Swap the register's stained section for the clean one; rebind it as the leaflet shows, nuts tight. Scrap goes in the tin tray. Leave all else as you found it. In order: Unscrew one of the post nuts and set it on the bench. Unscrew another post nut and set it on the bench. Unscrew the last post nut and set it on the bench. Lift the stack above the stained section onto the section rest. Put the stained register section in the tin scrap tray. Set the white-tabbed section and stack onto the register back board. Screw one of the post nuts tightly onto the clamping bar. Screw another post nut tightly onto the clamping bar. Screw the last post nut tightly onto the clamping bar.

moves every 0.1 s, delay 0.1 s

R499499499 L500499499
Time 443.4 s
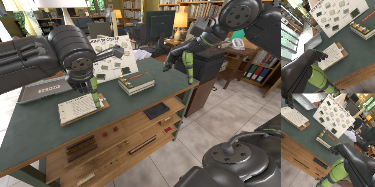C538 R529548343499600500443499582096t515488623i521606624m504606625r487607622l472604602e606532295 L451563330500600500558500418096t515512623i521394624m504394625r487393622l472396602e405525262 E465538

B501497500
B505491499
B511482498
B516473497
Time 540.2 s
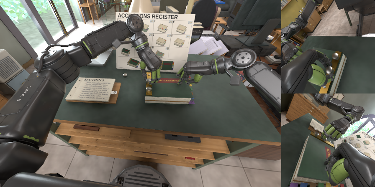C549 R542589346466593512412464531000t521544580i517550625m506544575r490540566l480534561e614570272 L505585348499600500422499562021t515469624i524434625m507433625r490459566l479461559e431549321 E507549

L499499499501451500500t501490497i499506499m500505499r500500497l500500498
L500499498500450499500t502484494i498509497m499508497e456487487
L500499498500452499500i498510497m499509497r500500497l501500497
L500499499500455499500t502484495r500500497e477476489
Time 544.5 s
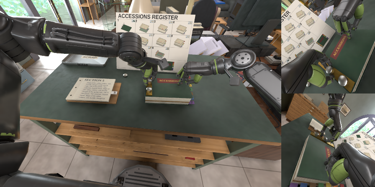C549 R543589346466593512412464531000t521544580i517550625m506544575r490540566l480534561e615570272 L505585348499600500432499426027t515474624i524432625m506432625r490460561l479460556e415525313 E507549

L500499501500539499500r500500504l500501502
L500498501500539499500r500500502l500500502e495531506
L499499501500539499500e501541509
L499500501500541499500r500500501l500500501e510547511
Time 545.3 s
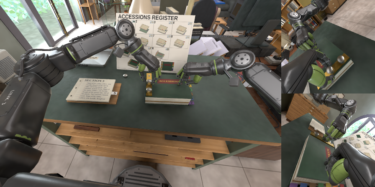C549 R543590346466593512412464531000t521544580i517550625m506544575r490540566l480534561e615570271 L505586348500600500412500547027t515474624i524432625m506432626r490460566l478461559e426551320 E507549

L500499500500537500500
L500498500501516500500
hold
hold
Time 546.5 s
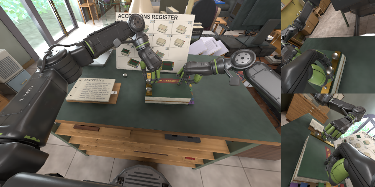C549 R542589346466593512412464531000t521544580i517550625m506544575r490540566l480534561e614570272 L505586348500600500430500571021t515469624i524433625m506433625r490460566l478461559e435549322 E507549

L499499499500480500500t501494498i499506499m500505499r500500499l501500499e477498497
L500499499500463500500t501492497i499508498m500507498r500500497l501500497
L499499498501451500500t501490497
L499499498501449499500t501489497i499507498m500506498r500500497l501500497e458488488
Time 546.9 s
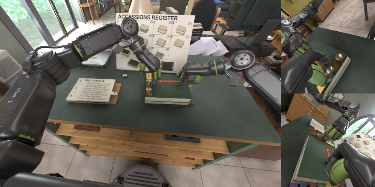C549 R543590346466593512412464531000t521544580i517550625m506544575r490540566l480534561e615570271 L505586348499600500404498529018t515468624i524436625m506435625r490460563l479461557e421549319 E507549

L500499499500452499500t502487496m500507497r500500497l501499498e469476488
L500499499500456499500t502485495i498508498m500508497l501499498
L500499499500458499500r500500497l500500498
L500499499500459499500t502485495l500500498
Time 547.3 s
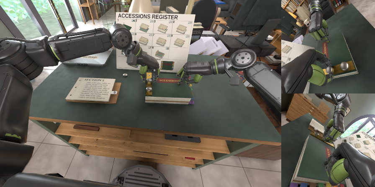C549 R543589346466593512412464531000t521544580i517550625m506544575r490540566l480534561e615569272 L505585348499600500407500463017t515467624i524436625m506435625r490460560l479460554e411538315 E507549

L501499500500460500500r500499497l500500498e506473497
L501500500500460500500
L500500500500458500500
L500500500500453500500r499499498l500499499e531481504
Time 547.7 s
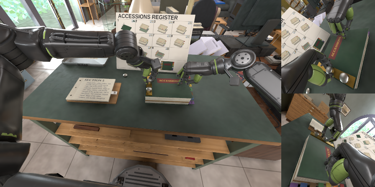C549 R543589346466593512412464531000t521544580i517550625m506544575r490540566l480534561e615570272 L505585348500600500445500417017t515467624i524436625m506435625r491459558l479460552e416529315 E507549

L500500501500448500500
L500499501500445500500
L500499501500444500500t501486496i499507498m500507498r500498499l500499499e553489504
L500499502500444501500t502484495i499508498
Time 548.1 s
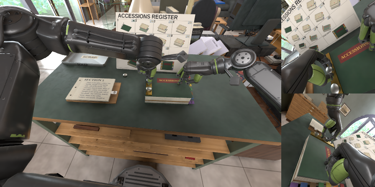C549 R542589346466593512412464531000t521544580i517551625m506544575r490540566l480534561e614569272 L506585348501600500521500402017t515468624i524437625m506436625r490458556l478459551e435522317 E507549

L500499502500444501500i499507498
L499500501500444500500e549501497
L499500500500451500500e542494492
L499499500500472500500
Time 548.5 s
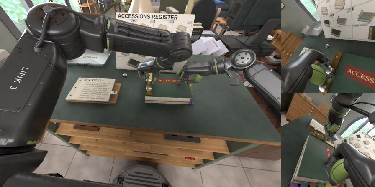C549 R542589346466593512412464531000t521544580i517551625m506544575r490540566l480534561e614570272 L506585348500600501585501447017t515468624i524438625m506436625r490457556l478458551e455522315 E507549

L499499500499491500500
Lt502487496i499505499m499505498
L498499500500500500500t502488496
Lt502486495i499506498m500506497
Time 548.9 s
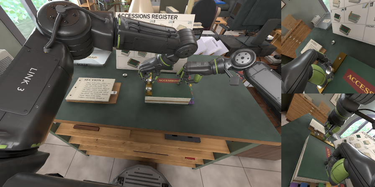C549 R542589346466593512412464531000t521544580i517550625m506544575r490540566l480534561e614569272 L506585348500600500589500454017t515468624i524437625m506436625r490457556l478458551e457522315 E507549

Lt502483494
Lt501489497i499504499m500504499
L499499500t500497500i500501500m499501500
L499499500500503500500t500502500i500498500m499498500
L499500500500510500500t500503500i500496500m500496500
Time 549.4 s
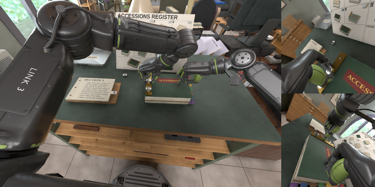C549 R542589346466593512412464531000t521544580i517550625m506544575r490540566l480534561e614569272 L506585348499600501588501453019t515470624i524437625m505435625r490457556l478458551e457522315 E507549

L499500500499520499500t500503500i500496500m500496500
L498500499499536499500t500502500m500499500e473489500
L498499499500550500500
L498499499500555500500t500501500i500499500r500502504l500501503
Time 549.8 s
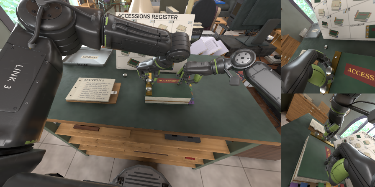C549 R542589346466593512412464531000t521544580i517550625m506544575r490540566l480534561e614570272 L506585348499600500554500416025t515473624i524433625m505433625r490457556l478458551e446518315 E507549

L499499499500555499500t500501500m501500500e450500498
L499500499499556499500t500501500m501499500r500502507l501502506
L499499499499554499500t500501500r500500504l500501504e450511496
L499499500500551499500r500500504l500500503e457511494
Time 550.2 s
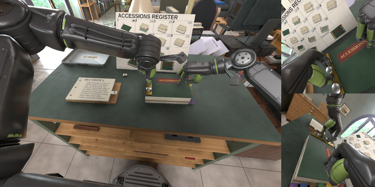C549 R543589346466593512412464531000t521544580i517550625m506544575r490540566l480534561e615570272 L506585348499600500475499403027t515474624i524432625m506432625r490459562l478460556e424520314 E507549

L499499500500547499500l500500502e466510494
L499500500499544499500r500500502
L499499501499541499500
L499499501500539499500r500501501l501500501
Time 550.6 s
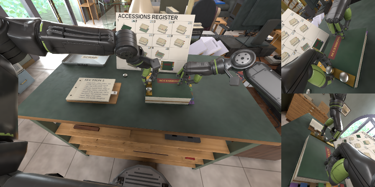C549 R543589346466593512412464531000t521544580i517550625m506544575r490540566l480534561e615570272 L505585348499600500420499440027t515474624i524432625m506432625r490459565l478460558e413527313 E507549

L500499501500538499500r500501501e495534507
L500499502500539499500e502545510
L499500502500542500500l500501501e513549512
L498500501500547500500
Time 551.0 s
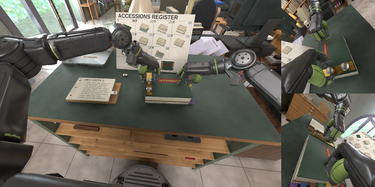C549 R543589346466593512412464531000t521544580i517550625m506544575r490540566l480534561e615569272 L505585348500600501400500495027t515474624i524432625m506432625r490460566l479461559e414544317 E507549

L499500501500551500500
L500499501500554500500
Re499503500 L500499501500552500500e552498509
L500499500500533500500
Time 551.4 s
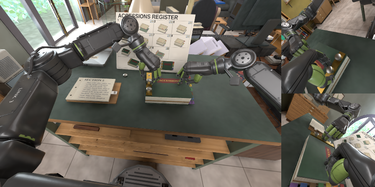C549 R542589346466593512412464531000t521544580i517550625m506544575r490540566l480534561e615570271 L505585348501600500425501566027t515474624i524432625m506432625r490460566l479461560e432549321 E507549

hold
hold
hold
Lt500496500i500505500m500504500
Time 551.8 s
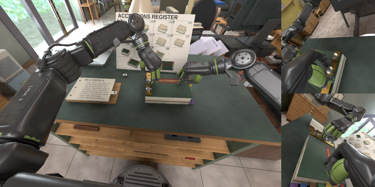C549 R543589346466593512412464531000t521544580i517550625m506544575r490540566l480534561e615570271 L505585348500600500432500573027t515474624i524432625m506432625r490460566l479461560e436548322 E507549

hold
L499500500500499500500t500496500i500505500m500499500
L499500501500497500500t500496500i499500500m500499500
L499500501500492500500
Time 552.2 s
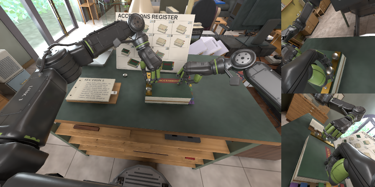C549 R542589346466593512412464531000t521544580i517551625m506544575r490540566l480534561e614570272 L505585348500600500430500572021t515470624i524435626m506432625r490460566l479461560e435548322 E507549

L499500500500484500500t500496500
L499500499500468500500t500498499i499505499m500502499e466497495
L499500498500453500500t501493498i499508498m500505498r500500498l500499498
L499499497500449500500t502489496i499510497m500506498r500500497l501500497
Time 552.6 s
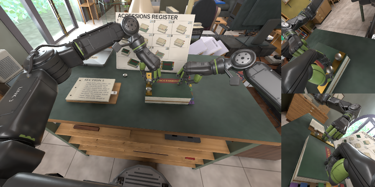C549 R542589346466593512412464531000t521544580i517550625m506544575r490540566l480534561e614570271 L505586348499600500406499534019t514468624i524435626m506433625r490460565l479461559e422548319 E507549

L500499498501451500500t502486496i499510497m500507498r500500497l501499497e466481488
L500499499501455499500t503485495r500500497l501499497
L500498499500458499500t503484495m499507498r500500497e486474491
L500499500500459499500r500500497l500500498
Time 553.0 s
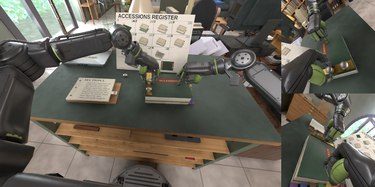C549 R543589346466593512412464531000t521544580i517550625m506544575r490540566l480534561e615570272 L505585348500600500405500467017t514467624i524437625m506434625r490460561l479460555e411539315 E507549

L501499500500460500500r500500497l500500498e504472496
L501499500500460500500l500500498
L501499500500459500500r500499497l500499498e519478501
L500499500500454500500
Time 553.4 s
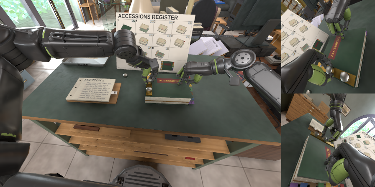C549 R543589346466593512412464531000t521544580i517550625m506544575r490540566l480534561e615570272 L505585348500600500434500425016t515467624i524437625m506435625r490460559l479460553e413530314 E507549

L500499501500449500500
L501499501500445500500r499499499l500499499e548484506
L500499501500444500500
L500499502500444501500
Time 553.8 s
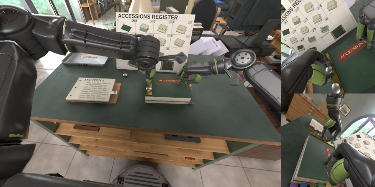C549 R543589346466593512412464531000t521544580i517551625m506544575r490540566l480534561e614570272 L506585348501600500515500401016t515468624i524437625m505436624r490459556l478458552e433522317 E507549

L500499502500444501500t502483494r500498499l500500499e553500501
L499499502500444501500
L499499501500445500500e546500495
L499499501499464500500
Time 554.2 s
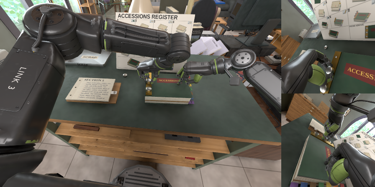C549 R542589346466593512412464531000t521544580i517551625m506544575r490540566l480534561e614570272 L506585348500600501583500444016t514468624i524438625m505436624r490457556l478458551e454523316 E507549

L499499501499486500500
L498499500
hold
L499499500500500500500
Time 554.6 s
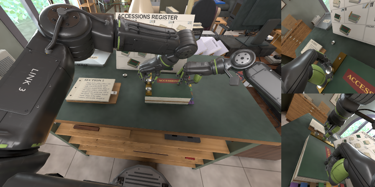C549 R542589346466593512412464531000t521544580i517551625m506544575r490540566l480534561e614570272 L506585348500600501589501455016t513468624i524438625m505436625r490457556l478458551e457523316 E507549

hold
hold
hold
L498499500499501499500t504485495m501505498
L498499500499503499500t502493498i499503499m500502499e499493498
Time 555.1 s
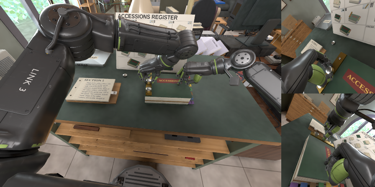C549 R542589346466593512412464531000t521544580i517551625m506544575r490540566l480534561e614570272 L506585348499600501589501454016t514468624i524438625m506436625r490457556l478458551e457523315 E507549

L498499500499508499500t500501500i500499500m500499500e497488496
L498499500499516500500t500502500i500497500m499497500
L498499500499533500500t500503500i500496500m500496500
L498500500499548499500m500498500
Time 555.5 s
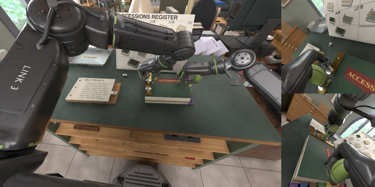C549 R542589346466593512412464531000t521544580i517551625m506544575r490540566l480534561e614570272 L506585348499600501573501432023t514472624i524435625m505433625r490457556l478458551e452519315 E507549

L498500499499555499500m500501500
L499500499499556499500
L500499499499556500500t499499499m500501500e448505498
L499500498499556500500
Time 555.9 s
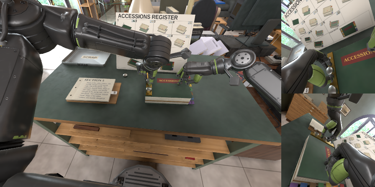C549 R542589346466593512412464531000t521544580i517550625m506544575r490540566l480534561e614570272 L506585348499600500500500400024t514472624i524433625m505434625r490457556l478458551e431519315 E507549

L499499498500553499500e453514495
L499500499500550498500t500502500r500501501l500501501
L499499500499546499500t501502501i500499500m500499500r500501502
L499499501499542499500r500502506l501502505
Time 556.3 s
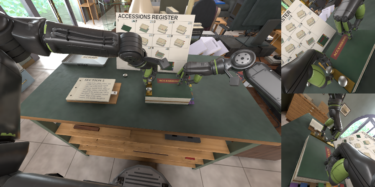C549 R543589346466593512412464531000t521544580i517550625m506544575r490540566l480534561e615570272 L505585348499600500433499426025t513473624i524433625m505433625r490458557l478459551e415526313 E507549

L500499501500540499500
L500499500500540499500t501501500m501499500e494530505
L500498501500541499500m501499501r500500502l500500502e501544509
L499499501500543499500r500500502e513548512
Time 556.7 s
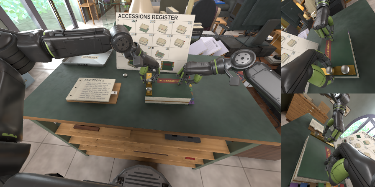C549 R543589346466593512412464531000t521544580i517550625m506544575r490540566l480534561e615570272 L505585348499600501403500477027t514474624i524432625m506432625r490459562l478461556e412539315 E507549

L498500501500547500500r500500502l500500502e526539513
L499500501500551500500r500500502
L500499501500554500500r500500502l501500502
Re499504500 L500499501500553500500e552495509
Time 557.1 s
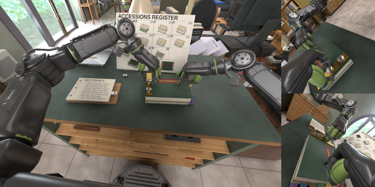C549 R543589346466593512412464531000t521544580i517550625m506544575r490540566l480534561e615570271 L505586348500600500412500548028t515475624i524432625m506431626r490459564l478461558e427551320 E507549

L500499500500536500500r500501501
Lr500501501l500500501
hold
hold
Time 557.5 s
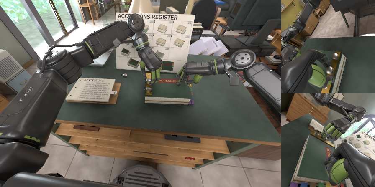C549 R542589346466593512412464531000t521544580i517551625m506544575r490540566l480534561e614570271 L505585348500600500432501573028t515475624i524432625m506432626r490460566l479461559e435549322 E507549

L499500501t500496500i499504500m500505499
hold
L499500500500499500500t500496500i500505500m500501500
L499500500500497500500t500496500i500499500
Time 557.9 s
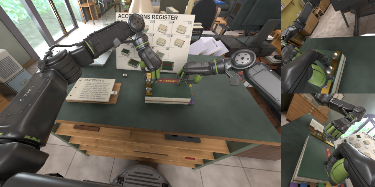C549 R542589346466593512412464531000t521544580i517551625m506544575r490540566l480534561e614570272 L505585348500600500432500573022t515471624i524435626m506433625r490460566l479461560e435549322 E507549

L498499500500492500500m500499500
L498499500500484500500t500497501
L499500499501468500500t500496500e466499495
L500500498501453500500t500495500
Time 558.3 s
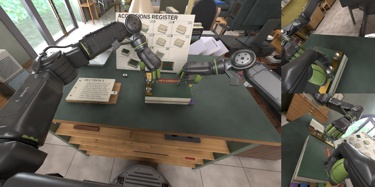C549 R542589346466593512412464531000t521544580i517550625m506544575r490540566l480534561e614570271 L505585349499600500414499552021t515468625i524432626m506432626r490460566l479461560e427549320 E507549

L500499498500450499500t501496498i500503499m500503499e456489488
L500498498500451499500t502490497i499507499m500506498r500499498l500500498
L501499498500455499500t503483494i499510498m499509497r500500497l501500497e475476489
L501499498500457499500t503483494i498510497r500500497
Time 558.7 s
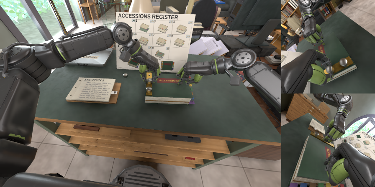C549 R543589346466593512412464531000t521544580i517550625m506544575r490540566l480534561e615570271 L505585348499600500402499482017t514466624i524434625m506435625r490460564l479461558e413542316 E507549

L501499498500458500500t503482493r500500497l501499497
L501499499500458500500r500500497e503473496
L502499499500458500500t504482494i499510498r500500497l500500498
L502499500500457500500r500500497l500500498
